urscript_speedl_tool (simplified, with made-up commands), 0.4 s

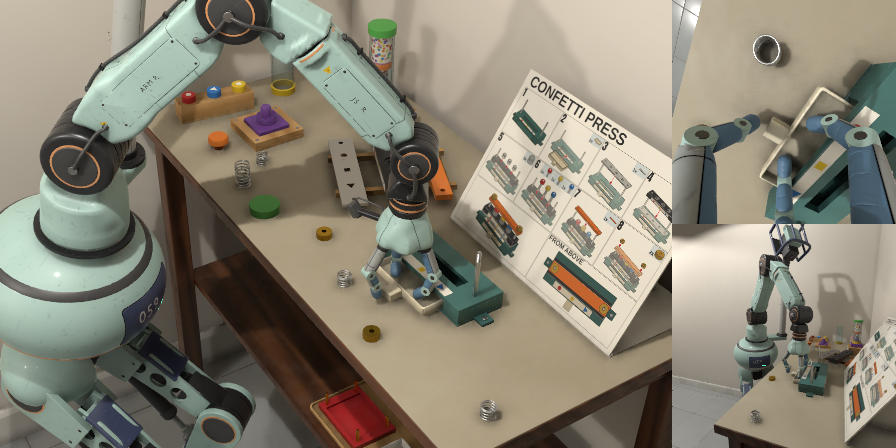R 101 1091 1319, -7 100 -1, 85 6 53, 58, tips 0 -39 146, 31 19 146, -31 19 146. Camera 1895, 0 59 81, 100 0 0

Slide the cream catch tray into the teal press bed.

speedl(in_tool([-0.003, -0.005, -0.013, -0.54, -0.29, 0.14]), a=5)
rq_move(148)
set_thumb([0.000, 0.000, 0.000])
set_index([0.000, 0.000, 0.000])
set_middle([0.000, 0.000, 0.000])
